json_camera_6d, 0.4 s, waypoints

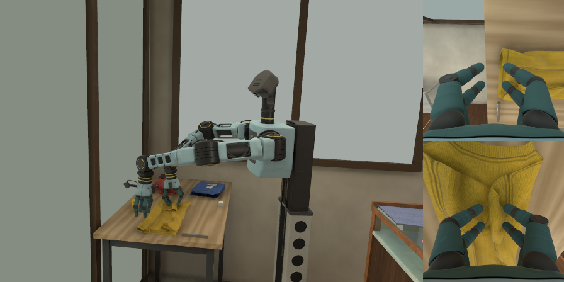R -202 329 1752, 9 98 15, 99 -8 -8, 32, tips 18 -25 131, 19 24 131, -19 24 131, -19 -24 131. L -299 308 1419, -11 98 17, 10 -16 98, 30, tips 19 23 131, 19 -23 131, -19 -24 131, -19 23 131. Base. Camera 1450, 4 -99 -16
{"right": {"position": [-0.202, 0.329, 1.752], "rotation": [0.071, -0.157, 0.985, 0.993, -0.077, -0.084], "gripper": 0.032, "thumb": [0.018, -0.025, 0.131], "index": [0.019, 0.024, 0.131], "middle": [-0.019, 0.024, 0.131], "ring": [-0.019, -0.024, 0.131]}, "left": {"position": [-0.299, 0.308, 1.419], "rotation": [-0.989, -0.125, 0.081, 0.101, -0.156, 0.983], "gripper": 0.030, "thumb": [0.019, 0.023, 0.131], "index": [0.019, -0.023, 0.131], "middle": [-0.019, -0.024, 0.131], "ring": [-0.019, 0.023, 0.131]}, "base": [0.000, 0.000, 0.000]}

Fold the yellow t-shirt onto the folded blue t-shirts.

{"right": {"position": [-0.220, 0.324, 1.754], "rotation": [0.072, -0.160, 0.984, 0.997, 0.008, -0.072], "gripper": 0.030, "thumb": [0.019, -0.023, 0.131], "index": [0.019, 0.024, 0.131], "middle": [-0.019, 0.024, 0.131], "ring": [-0.019, -0.023, 0.131]}, "left": {"position": [-0.299, 0.309, 1.419], "rotation": [-0.989, -0.125, 0.081, 0.100, -0.157, 0.982], "gripper": 0.030, "thumb": [0.019, 0.023, 0.131], "index": [0.019, -0.024, 0.131], "middle": [-0.019, -0.024, 0.131], "ring": [-0.019, 0.023, 0.131]}, "base": [0.000, 0.000, 0.000]}
